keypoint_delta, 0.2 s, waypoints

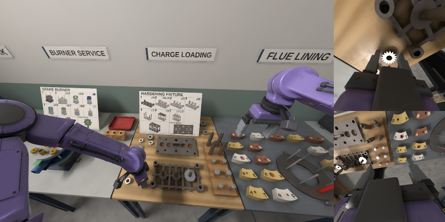R 336 342 283, 0 100 0, 100 0 -6, 94. L -127 620 216, 0 100 0, 57 0 -82, 52. Base. Camera 1485, 0 63 78, 100 0 0

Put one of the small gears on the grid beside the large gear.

R500500500 L500500500481500528520500472 B500500500
